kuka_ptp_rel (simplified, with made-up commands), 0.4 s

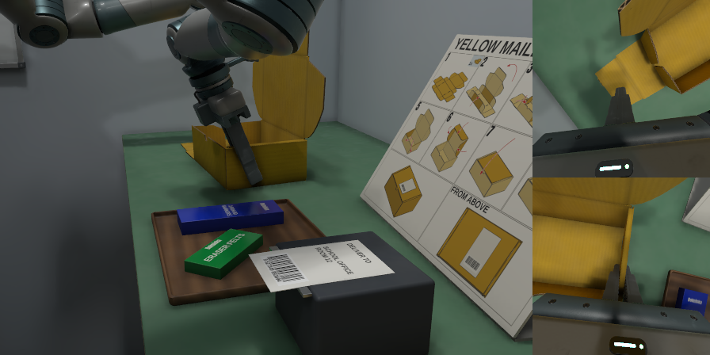R joints 56 13 -91 94 35 -86 96, 590 6 23, 36 -7 -93, -20 -98 0, 9. L joints 44 32 -35 78 48 -98 -14, 684 337 89, 5 -5 -100, -59 -81 1, 0. Torso joints 836. Base. Camera 118 -777 290, 52 81 -29, 84 -54 -1

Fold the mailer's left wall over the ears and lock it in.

R: PTP_REL {A1 0.27, A2 1.86, A3 0.17, A4 0.45, A5 -0.15, A6 1.17, A7 -1.68}
R: GRIP(7.9)
L: PTP_REL {A1 0.02, A2 -2.98, A3 1.19, A4 -10.21, A5 -6.11, A6 5.83, A7 9.71}
L: GRIP(0.2)
